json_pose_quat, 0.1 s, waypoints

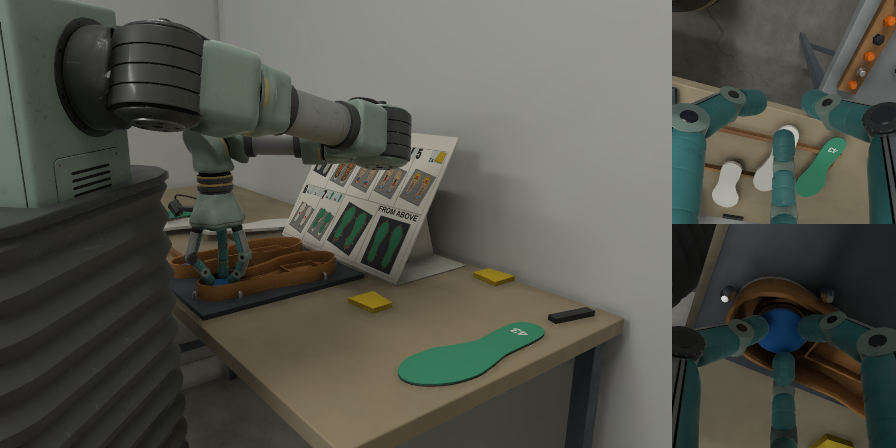R 331 -148 843, -2 -2 -100, 73 -68 0, 26, tips 0 -21 145, 18 10 146, -18 10 146. L 440 299 1046, 0 0 -100, -7 100 0, 29, tips 0 23 146, 20 -11 147, -19 -11 147. Base. Camera -524 -519 1176, 95 19 -26, 19 -98 -1
{"right": {"position": [0.331, -0.148, 0.843], "rotation": [0.004, 0.918, 0.397, -0.014], "gripper": 0.026, "thumb": [0.000, -0.021, 0.145], "index": [0.018, 0.010, 0.146], "middle": [-0.018, 0.010, 0.146]}, "left": {"position": [0.440, 0.299, 1.046], "rotation": [0.002, -0.033, 0.999, -0.001], "gripper": 0.029, "thumb": [0.000, 0.023, 0.146], "index": [0.020, -0.011, 0.147], "middle": [-0.019, -0.011, 0.147]}, "base": [0.000, 0.000, 0.000]}

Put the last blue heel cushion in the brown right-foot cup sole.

{"right": {"position": [0.331, -0.148, 0.847], "gripper": 0.030, "thumb": [0.000, -0.024, 0.146], "index": [0.020, 0.012, 0.146], "middle": [-0.021, 0.012, 0.146]}, "left": {"gripper": 0.030, "thumb": [0.000, 0.023, 0.147], "middle": [-0.020, -0.012, 0.147]}, "base": [0.000, 0.000, 0.001]}
